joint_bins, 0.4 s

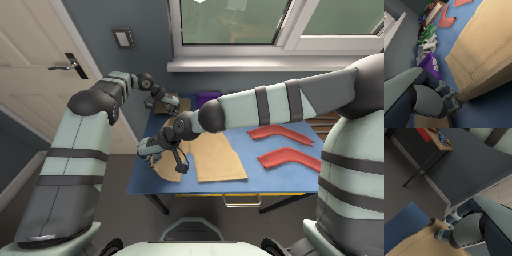R joints 136 12 66 118 11 -11 -54, 325 135 946, 0 16 -99, 2 99 16, 0, tips 11 28 105, 18 40 105, 3 40 107, -11 38 102. L joints 117 -1 -14 48 -69 -36 -23, 605 90 894, 1 1 -100, -21 98 1, 0, tips 13 -30 105, 18 -43 106, 3 -41 106, -10 -38 102. Torso joints 599. Base. Head 0 49. Camera 133 1 1329, 66 0 -75, 0 -100 0

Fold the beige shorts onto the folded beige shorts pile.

135 176 125 152 127 116 113 2 128 128 128 128 128 127 128 128 128 128 128 128 128 123 141 117 131 118 140 0 128 128 128 128 128 128 128 128 128 128 128 128 128 128 128 128 128 128
